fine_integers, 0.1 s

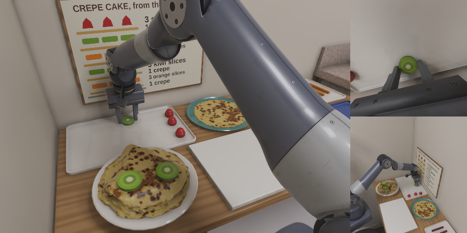R 709 -43 20, 19 -7 -98, 32 95 0, 43. Base. Camera 107 256 437, 64 -55 -53, -65 -76 -1
70900,-4331,1960,4830,28974,-509,4315,0,0,0

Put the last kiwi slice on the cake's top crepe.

70926,-4365,2764,4830,28974,-509,4221,14,-8,0
